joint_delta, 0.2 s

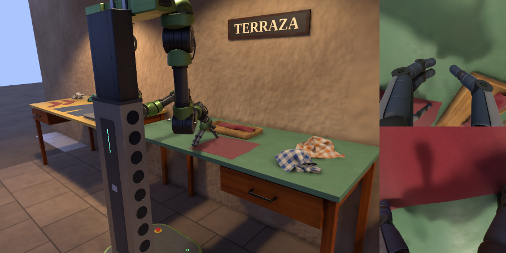R joints -34 -2 98 -25 -64 -140, 458 -19 798, -1 0 -100, -100 3 1, 126, tips 0 -103 127, 12 102 129, -12 102 129. L joints -6 2 107 -15 -71 -157, 531 200 877, 0 0 -100, 96 29 0, 26, tips 0 22 145, 12 -21 146, -12 -21 146. Torso joints 660. Base. Camera -762 -1138 1355, 67 69 -26, 71 -70 -4

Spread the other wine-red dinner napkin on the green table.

R472519479486489529500t500500500i500500500 L500500500500500500499t500500501i500500500m500500500 B500500500
